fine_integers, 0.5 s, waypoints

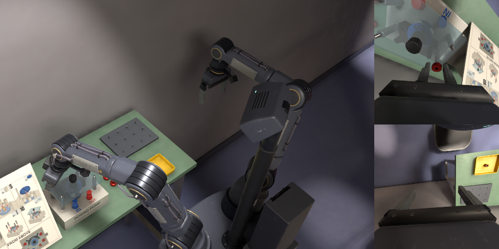R 396 -243 256, 0 0 -100, 0 100 0, 110. L 470 439 147, 27 15 -95, -50 87 -1, 32. Base. Camera -464 889 1479, 46 -54 -71, -67 -73 12
39599,-24265,25632,-28,-31398,26,11000,46990,43911,14704,-7318,27435,1051,3231,0,0,0

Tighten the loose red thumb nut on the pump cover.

39616,-24260,25641,-26,-31398,23,11000,47289,43755,14662,-21044,20151,3308,3231,-5,-12,-2
